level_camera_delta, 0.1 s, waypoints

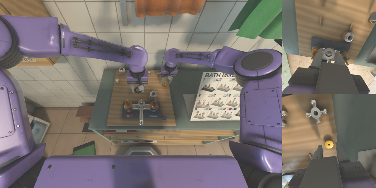R 174 574 477, 0 100 0, 100 0 0, 44. L -16 461 328, 0 100 1, 100 0 2, 41. Base. Head 0 57. Camera 629, 0 84 54, 100 0 0

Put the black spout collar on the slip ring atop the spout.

R500500500500500500500 L515485450499500500487 B500500499
